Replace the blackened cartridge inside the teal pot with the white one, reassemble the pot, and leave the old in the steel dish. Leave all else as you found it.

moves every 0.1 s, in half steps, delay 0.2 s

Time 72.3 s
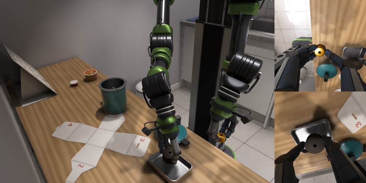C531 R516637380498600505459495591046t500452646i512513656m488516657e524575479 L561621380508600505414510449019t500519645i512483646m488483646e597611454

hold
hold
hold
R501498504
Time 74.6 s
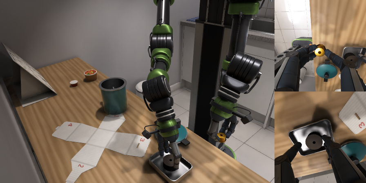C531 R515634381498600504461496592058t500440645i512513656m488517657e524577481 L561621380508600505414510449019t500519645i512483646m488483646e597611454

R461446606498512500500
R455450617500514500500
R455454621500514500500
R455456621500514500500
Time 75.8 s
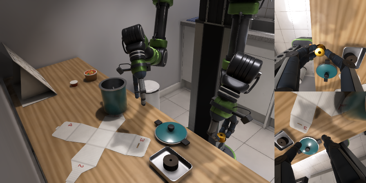C531 R494607439498600497483503599057t500440645i512512656m488517657e521604521 L561621380508600505414510449019t500519645i512483646m488483646e597611454

R455456621493514505500
R455456621493514505500
R455456621493514505500
R455458621495514505500
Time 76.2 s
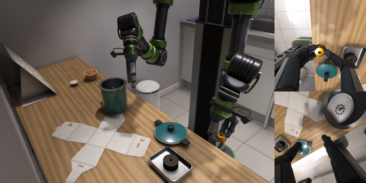C531 R486600460495600492491508599057t500440645i512512656m488517657e521607531 L561621380508600505414510449019t500519645i512483646m488483646e597611454

R455468623497514506500
R454480625499514506500
R455504623502512502500
R455526619504512503500
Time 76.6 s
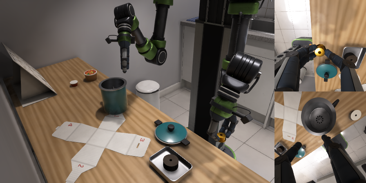C531 R478594481491599489499511599057t500440645i512512656m488517657e521609540 L561621380508600505414510449019t500519645i512483646m488483646e597611454

R458552613504514501500
R461568606504514501500
R464580598504514499500
R465586594506514497500
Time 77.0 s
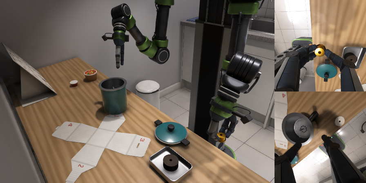C531 R470601501490599491507510599057t500440645i512512656m488517657e529611549 L561621380508600505414510449019t500519645i512483646m488483646e597611454

R465590594507514493500
R465590590509514491500
R471594577508512489500
R478596559506512489500
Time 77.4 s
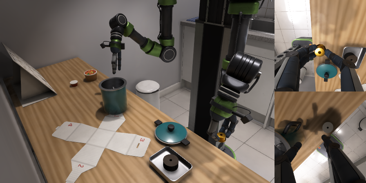C531 R464617518493600495516506599057t500440645i512512656m488517657e539611553 L561621380508600505414510449019t500519645i512483646m488483646e597611454

R487580537503508490500
R496558518503506494500
R499530506502502498500
hold
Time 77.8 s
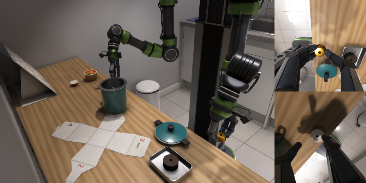C531 R461631526500600498522502598057t500440645i512512656m488517657e543611553 L561621380508600505414510449019t500519645i512483646m488483646e597611454

R502502500
hold
hold
R501508506
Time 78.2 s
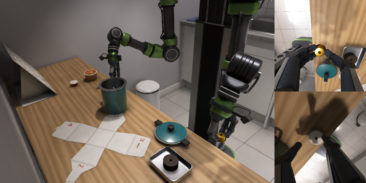C531 R461633526500600499522501598057t500440645i512512656m488517657e544611553 L561621380508600505414510449019t500519645i512483646m488483646e597611454

R501518508
R501534510502500500500
R501542506
R501542504
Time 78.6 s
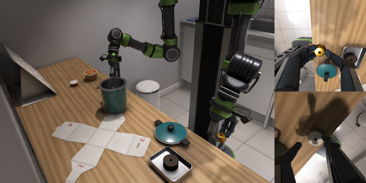C531 R461636527500600499522501598057t500440645i512512656m488517657e545611553 L561621380508600505414510449019t500519645i512483646m488483646e597611454

R502532500
R501524496 Lt500488496i500509496m500507498
R501518494
hold
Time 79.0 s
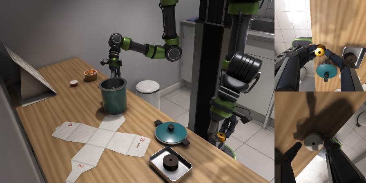C531 R461642527500600500522500598057t500440645i512512656m488517657e547610554 L561621380508600505414510449019t500519645i512483646m488483646e597611454

R500504498
hold
hold
hold
Rt500506501
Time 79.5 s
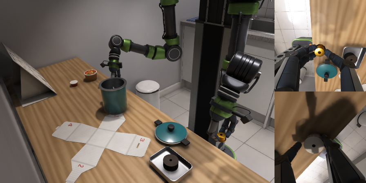C531 R460644526500600500522500598057t500440645i512512656m488517657e547610554 L561621380508600505414510449019t500518645i512483646m488483646e597611454

Rt500508501
Rt500508501
Rt500508501
Rt500508500
Rt500508500
